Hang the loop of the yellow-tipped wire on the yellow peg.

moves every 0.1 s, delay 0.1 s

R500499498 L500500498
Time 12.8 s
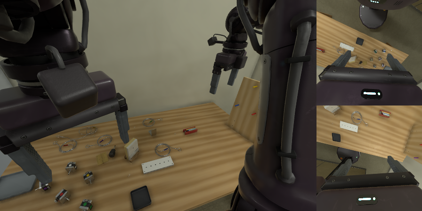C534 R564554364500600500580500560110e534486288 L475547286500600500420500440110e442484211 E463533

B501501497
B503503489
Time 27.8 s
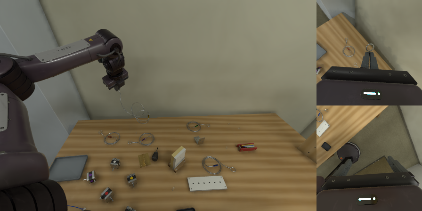C538 R652552231500600500588500453110e570484225 L449586404479584550572478566003e414532317 E528537

L514469489503512505500e500482491
L511475491503510504500e501483492
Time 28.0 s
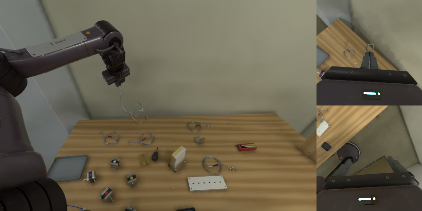C538 R652552231500600500588500453110e570484225 L452579402480581555579480558003e413528315 E528537

L508481493502507503500
L504490495500504502500
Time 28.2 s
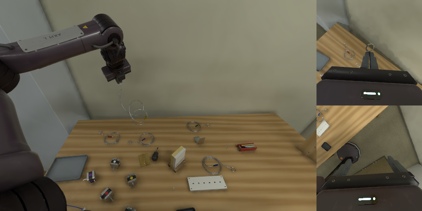C538 R652552231500600500588500453110e570484225 L454574400482580558583482552003e413524313 E528537

hold
hold
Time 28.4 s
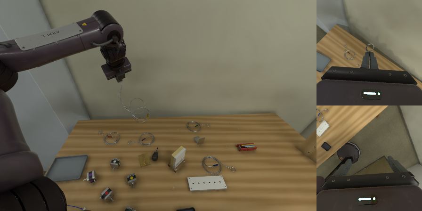C538 R652552231500600500588500453110e570484226 L455572400482580558585483550003e413523312 E528537

hold
hold
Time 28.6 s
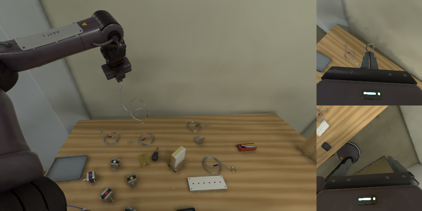C538 R652552231500600500588500453110e571484225 L455573400482580558585483550003e413523312 E528537

hold
L499499499
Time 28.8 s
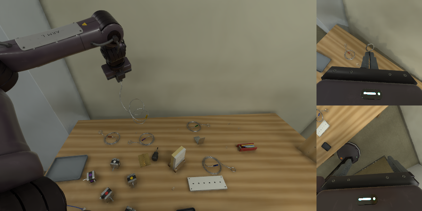C538 R652552231500600500588500453110e571484225 L455573400482580558585483550003e413523312 E528537

hold
hold
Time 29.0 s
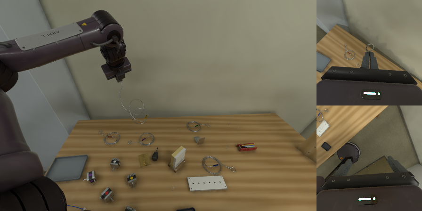C538 R652552231500600500588500453110e570484225 L455573400482580558585483550003e413523312 E528537

hold
hold
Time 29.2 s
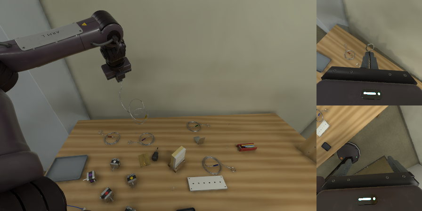C538 R652552231500600500588500453110e571484225 L455573400482580558585483550003e413524312 E528537

hold
hold
